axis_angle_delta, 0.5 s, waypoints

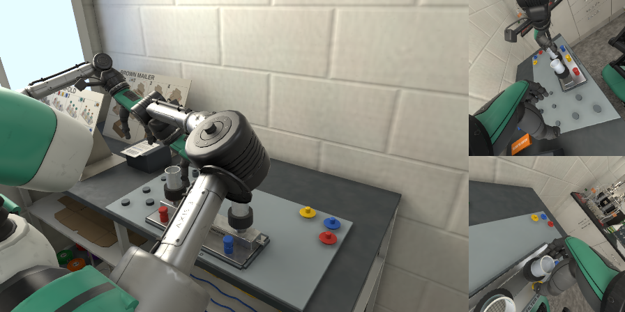R 495 41 142, 0 0 -100, 44 -90 0, 70, tips 15 4 124, 22 89 126, 4 89 125, -13 90 122, -28 92 108. L 531 316 186, 1 1 -100, -20 98 0, 70, tips 15 -4 125, 21 -89 125, 4 -90 126, -13 -90 122, -27 -90 109. Base. Camera -6 -434 564, 71 54 -45, 59 -80 -2

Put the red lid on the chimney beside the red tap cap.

right position: 0.4 -1.1 4.2; rotation: 0.00 -0.01 1.00 32.6; gripper: 7.0; thumb: -0.1 0.0 0.0; index: 0.0 0.0 0.0; middle: 0.0 0.1 0.0; ring: 0.0 0.0 0.0; little: 0.0 0.0 0.0
left position: 0.0 0.0 0.0; gripper: 7.0; thumb: 0.0 -0.1 0.0; index: 0.0 -0.1 0.0; middle: 0.0 0.0 0.0; ring: 0.0 -0.1 0.0; little: 0.0 -0.1 0.0
